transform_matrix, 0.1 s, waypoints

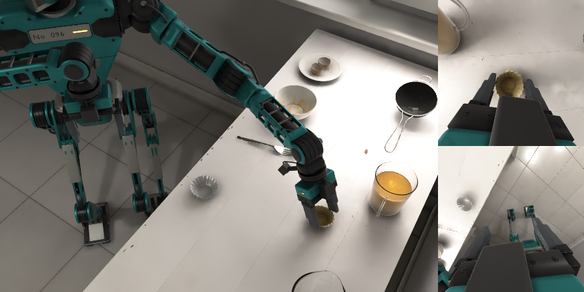R 402 78 269, 0 0 -100, 0 -100 0, 94. L 592 599 34, 38 22 -90, 50 -86 0, 63. Camera 1160 231 1061, -64 11 -76, 19 98 -2
right matrix: 1.000 -0.001 0.000 0.402 -0.001 -1.000 0.000 0.078 0.000 0.000 -1.000 0.269; gripper: 0.094
left matrix: 0.778 0.505 0.375 0.592 0.455 -0.863 0.219 0.599 0.434 0.000 -0.901 0.034; gripper: 0.063

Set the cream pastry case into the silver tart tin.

left matrix: 0.775 0.506 0.379 0.592 0.458 -0.863 0.215 0.599 0.436 0.007 -0.900 0.062; gripper: 0.062
